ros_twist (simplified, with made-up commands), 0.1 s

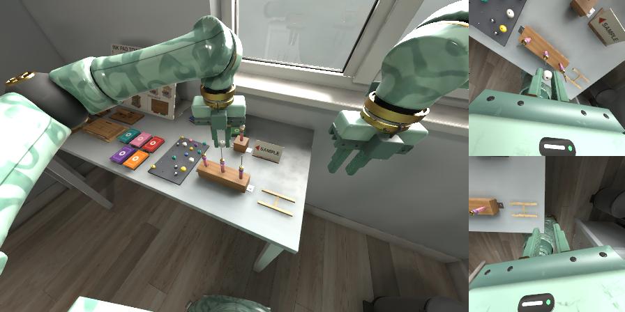R 439 -188 212, 0 0 -100, 0 -100 0, 26. L 505 87 189, 1 0 -100, 17 -98 0, 19. Base. Camera 205 11 476, 66 9 -74, 14 -99 0

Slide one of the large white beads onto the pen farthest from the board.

right_twist: {linear: {x: 0.000, y: 0.000, z: 0.000}, angular: {x: 0.00, y: 0.00, z: 0.00}}
right_gripper: {position: 0.026}
left_twist: {linear: {x: -0.018, y: -0.144, z: -0.015}, angular: {x: 0.00, y: 0.00, z: 0.00}}
left_gripper: {position: 0.015}
cmd_vel: {linear: {x: 0.000, y: 0.000}, angular: {z: 0.00}}
